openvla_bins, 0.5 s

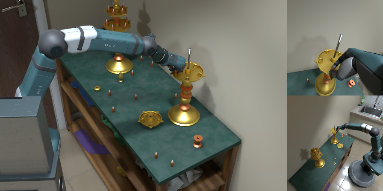R 137 -108 1639, 5 40 91, 99 8 -9, 0, tips 15 36 124, 16 58 126, 6 45 63. Base. Camera 1253, 0 -76 -65

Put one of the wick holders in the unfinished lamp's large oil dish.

128 128 128 128 128 128 30 127 111 131 126 145 131 128 128 132 128 128 128
